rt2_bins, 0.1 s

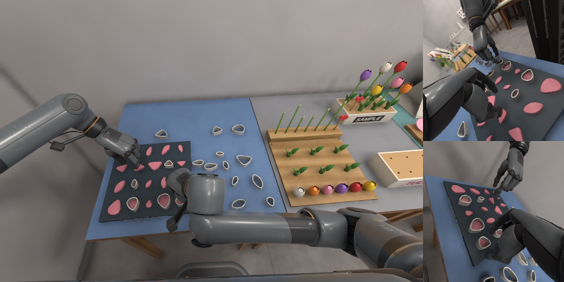R 350 84 63, 1 1 -100, 78 62 1, 21, tips 17 20 124, 26 72 125, 6 44 74, -13 40 65. L 454 256 91, -1 -1 -100, 24 97 -1, 19, tips 16 -22 123, 26 -71 125, 6 -44 74, -13 -40 67. Base. Head -2 52. Camera 125 -2 617, 61 -2 -79, -3 -100 0

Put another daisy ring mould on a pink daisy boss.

0 137 114 133 128 128 122 197 128 128 128 128 128 128 128 128 128 128 128 128 129 111 126 129 127 114 205 128 128 128 128 128 128 128 128 128 128 128 128 128 128 128 128 128
